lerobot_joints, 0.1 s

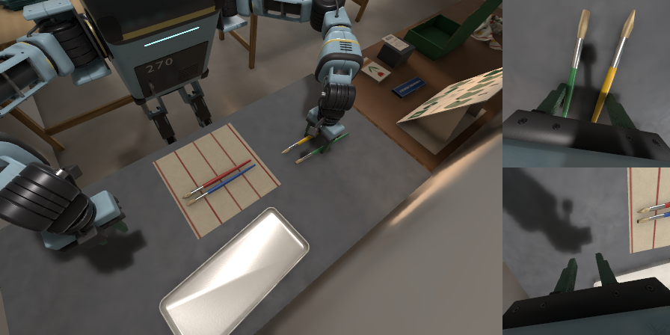R joints 132 53 -97 83 -81 96 -150, 559 -369 147, 0 0 -100, 0 100 0, 35. L joints 125 39 -110 82 -81 76 -51, 586 267 14, 0 0 -100, -100 2 0, 73. Torso joints 408. Base. Camera 814 -209 660, -37 31 -88, 58 81 5
{"right_j1.pos": 132.2, "right_j2.pos": 52.6, "right_j3.pos": -97.4, "right_j4.pos": 83.1, "right_j5.pos": -81.0, "right_j6.pos": 96.2, "right_j7.pos": -149.6, "right_grip.pos": 32, "left_j1.pos": 125.1, "left_j2.pos": 39.0, "left_j3.pos": -110.5, "left_j4.pos": 81.7, "left_j5.pos": -80.9, "left_j6.pos": 76.0, "left_j7.pos": -50.6, "left_grip.pos": 66, "t1.pos": 408.0, "forward.pos": 0.0, "left.pos": 0.0, "turn_left.pos": 0.0}

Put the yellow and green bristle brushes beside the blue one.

{"right_j1.pos": 132.2, "right_j2.pos": 52.6, "right_j3.pos": -97.4, "right_j4.pos": 83.1, "right_j5.pos": -81.0, "right_j6.pos": 96.2, "right_j7.pos": -149.6, "right_grip.pos": 32, "left_j1.pos": 125.1, "left_j2.pos": 39.0, "left_j3.pos": -110.5, "left_j4.pos": 81.7, "left_j5.pos": -80.9, "left_j6.pos": 76.0, "left_j7.pos": -50.7, "left_grip.pos": 30, "t1.pos": 408.0, "forward.pos": 0.0, "left.pos": 0.2, "turn_left.pos": 0.0}
